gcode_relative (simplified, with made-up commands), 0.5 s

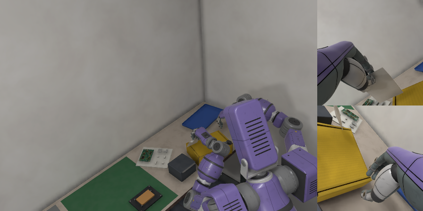R 663 -222 137, 0 0 -100, 72 70 0, 34, tips 15 22 124, 21 72 126, 4 71 126, -13 72 122. L 611 2 196, 70 11 -71, -70 -10 -71, 0, tips 15 -42 123, 20 -53 124, 4 -55 124, -13 -49 120. Base. Camera -547 608 1291, 79 -28 -55, -41 -90 -13

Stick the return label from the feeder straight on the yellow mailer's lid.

T1 G91 G1 X0.0 Y0.0 Z0.0 A0.0 B0.0 C0.0 S34.1
T2 G91 G1 X31.4 Y-80.8 Z4.3 A-0.1 B0.1 C-5.8 S0.0
